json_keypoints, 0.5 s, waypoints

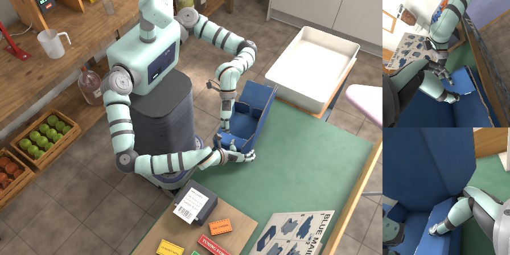R 596 -88 62, -16 88 -44, 98 8 -20, 79, tips 14 -6 103, 17 80 106, 4 90 105. L 504 -74 134, 9 7 -99, -49 87 1, 53, tips 13 -7 105, 18 -72 106, 4 -72 105. Base. Camera 884 -719 1175, -38 43 -82, 80 59 -6
{"right": {"points": [615.9, -193.7, 114.9, 548.2, -91.8, 71.7, 644.8, -83.9, 52.2], "thumb": [13.7, -6.4, 103.3], "index": [17.0, 80.4, 106.1], "middle": [3.6, 89.8, 104.9]}, "left": {"points": [493.8, -81.5, 253.7, 486.2, -42.1, 134.9, 522.2, -105.1, 133.9], "thumb": [12.8, -6.7, 104.8], "index": [17.8, -71.8, 105.6], "middle": [3.7, -71.9, 105.4]}, "base": [0.0, 0.0, 0.000]}

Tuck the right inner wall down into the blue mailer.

{"right": {"points": [615.5, -193.3, 113.3, 549.1, -91.1, 69.1, 644.7, -84.2, 49.8], "thumb": [9.7, -5.2, 103.1], "index": [17.7, 79.1, 106.3], "middle": [3.6, 90.0, 104.9]}, "left": {"points": [491.0, -98.6, 245.7, 505.7, -58.8, 127.6, 518.6, -130.6, 127.6], "thumb": [12.9, -6.3, 104.8], "index": [17.8, -72.0, 105.6], "middle": [3.7, -71.8, 105.4]}}
